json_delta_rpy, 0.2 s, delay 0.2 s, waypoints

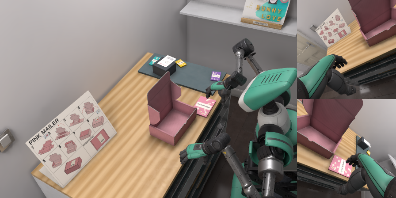R 405 -70 994, 1 -1 -100, 92 -39 1, 81, tips 15 -1 124, 21 95 126, 4 94 126, -12 96 122, -27 97 106. L 438 368 1019, 1 0 -100, -100 8 -1, 77, tips 15 -1 125, 21 -93 126, 4 -93 125, -12 -93 121, -28 -95 107. Base. Camera 312 1164 2173, 27 -68 -69, -95 -29 -8

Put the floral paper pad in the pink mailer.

{"right": {"position": {"x": 5.1, "y": -1.9, "z": -2.3}, "rotation": {"roll": 0.1, "pitch": 0.4, "yaw": 0.0}, "grip": 0.85, "thumb": {"thumb_x": 0.0, "thumb_y": -0.4, "thumb_z": 0.5}, "index": {"index_x": -0.1, "index_y": 0.5, "index_z": -0.2}, "middle": {"middle_x": 0.1, "middle_y": 0.2, "middle_z": -0.1}, "little": {"little_x": -0.1, "little_y": 0.1, "little_z": 0.2}}, "left": {"position": {"x": 5.6, "y": -1.3, "z": -2.1}, "rotation": {"roll": -0.1, "pitch": 0.3, "yaw": -0.7}, "thumb": {"thumb_x": 0.1, "thumb_y": -0.2, "thumb_z": 0.0}, "index": {"index_x": -0.7, "index_y": 0.9, "index_z": 0.3}, "middle": {"middle_x": 0.4, "middle_y": 0.9, "middle_z": -0.3}, "ring": {"ring_x": 0.0, "ring_y": 0.1, "ring_z": 0.0}, "little": {"little_x": 0.0, "little_y": -0.3, "little_z": 0.1}}, "base": {"forward": -0.1, "left": 0.2, "turn_left": -0.1}}
